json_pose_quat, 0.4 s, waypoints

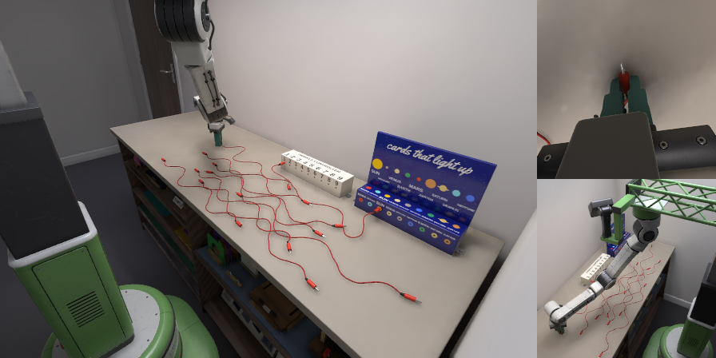R 660 458 15, 0 0 -100, 79 62 0, 10. Base. Camera -32 -746 576, 57 66 -50, 76 -65 0
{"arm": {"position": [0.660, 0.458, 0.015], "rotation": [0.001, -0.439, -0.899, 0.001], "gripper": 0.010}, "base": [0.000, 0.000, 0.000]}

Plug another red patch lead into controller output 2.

{"arm": {"position": [0.661, 0.447, 0.064], "rotation": [0.001, -0.503, -0.865, 0.000], "gripper": 0.000}}
